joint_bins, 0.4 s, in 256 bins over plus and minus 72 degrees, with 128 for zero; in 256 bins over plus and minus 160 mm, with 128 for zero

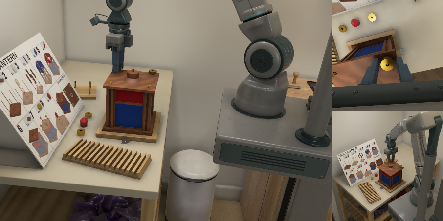R joints 23 29 16 108 -10 45 1, 532 -84 189, 0 1 -100, -4 -100 -1, 34. Torso joints 550. Base. Camera 171 1045 619, 14 -89 -44, -98 -20 8

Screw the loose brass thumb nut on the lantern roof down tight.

144 132 148 128 113 131 50 79 128 128 128 128
